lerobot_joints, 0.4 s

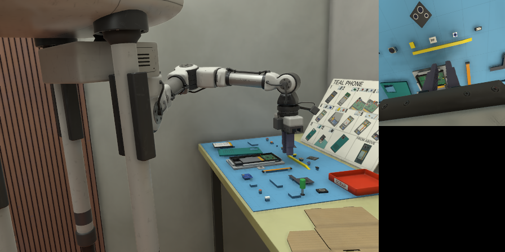R joints -28 102 93 107 -101 -84 -41, 675 -207 45, 0 0 -100, -60 -80 0, 18. Torso joints 599. Base. Camera -228 -652 346, 69 69 -20, 70 -72 -6
{"j1.pos": -28.4, "j2.pos": 101.8, "j3.pos": 92.5, "j4.pos": 107.3, "j5.pos": -100.5, "j6.pos": -84.1, "j7.pos": -41.2, "grip.pos": 16, "t1.pos": 599.4, "forward.pos": 0.0, "left.pos": 0.0, "turn_left.pos": 0.0}

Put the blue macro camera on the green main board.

{"j1.pos": -18.7, "j2.pos": 101.5, "j3.pos": 93.6, "j4.pos": 98.4, "j5.pos": -100.7, "j6.pos": -84.7, "j7.pos": -42.1, "grip.pos": 16, "t1.pos": 599.2, "forward.pos": -0.1, "left.pos": 0.0, "turn_left.pos": 0.0}
